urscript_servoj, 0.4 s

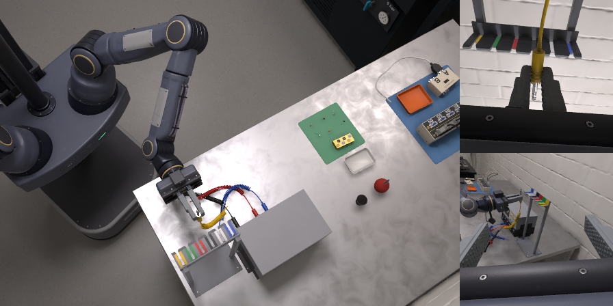R joints 19 -32 -29 112 58 85 64, 279 -325 488, 77 64 -7, 62 -72 30, 110. L joints 18 50 44 109 -9 -61 -47, 632 39 325, 93 -30 20, 31 95 0, 12. Torso joints 529. Base. Camera 824 -125 1444, -20 29 -94, 75 66 4
servoj([0.3331, -0.5588, -0.5092, 1.9565, 1.0071, 1.4822, 1.1248]) # right
rq_move(0) # right
servoj([0.3174, 0.8760, 0.7746, 1.9102, -0.1620, -1.0618, -0.8140]) # left
rq_move(228) # left
set_torso([0.529])
set_base([0.000, 0.000, 0.0000])

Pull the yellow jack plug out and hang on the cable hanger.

servoj([0.3325, -0.5584, -0.5104, 1.9579, 1.0071, 1.4823, 1.1229]) # right
servoj([0.1104, 1.0357, 0.7636, 1.7896, -0.2500, -1.2973, -0.8780]) # left
rq_move(255) # left
set_base([0.000, 0.000, 0.0005])
